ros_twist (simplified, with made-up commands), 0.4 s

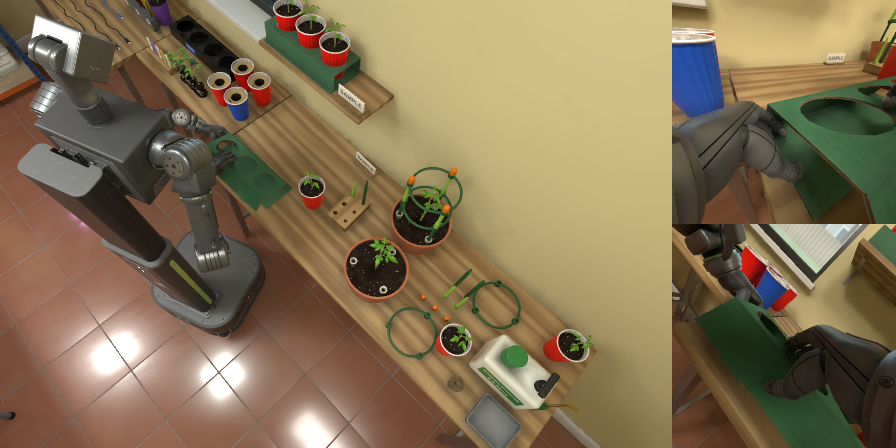R 286 -74 833, 29 1 -96, 96 0 29, 62, tips 17 16 105, 18 91 103, 4 89 106, -11 90 103, -24 88 86. L 405 0 773, -33 -62 -71, -88 48 -1, 27, tips 14 -11 104, 13 -65 105, 5 -37 63, -8 -34 56, -18 -33 50. Base. Camera -323 -782 2091, 41 16 -90, 42 -91 3

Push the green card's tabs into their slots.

right_twist: {linear: {x: 0.019, y: -0.008, z: -0.024}, angular: {x: -0.17, y: -0.47, z: -0.01}}
right_gripper: {position: 0.061}
right_thumb: {thumb_x: 0.000, thumb_y: 0.000, thumb_z: -0.002}
right_index: {index_x: 0.000, index_y: -0.008, index_z: 0.004}
right_middle: {middle_x: -0.001, middle_y: 0.006, middle_z: -0.001}
right_ring: {ring_x: 0.000, ring_y: 0.000, ring_z: 0.000}
right_little: {little_x: 0.000, little_y: 0.000, little_z: 0.000}
left_twist: {linear: {x: 0.000, y: 0.000, z: 0.000}, angular: {x: 0.00, y: 0.00, z: 0.00}}
left_gripper: {position: 0.040}
left_thumb: {thumb_x: 0.001, thumb_y: -0.017, thumb_z: -0.002}
left_index: {index_x: -0.001, index_y: -0.002, index_z: -0.002}
left_middle: {middle_x: 0.000, middle_y: 0.000, middle_z: 0.000}
left_ring: {ring_x: 0.000, ring_y: 0.000, ring_z: 0.000}
left_little: {little_x: 0.000, little_y: 0.000, little_z: 0.000}
cmd_vel: {linear: {x: 0.000, y: 0.000}, angular: {z: 0.000}}
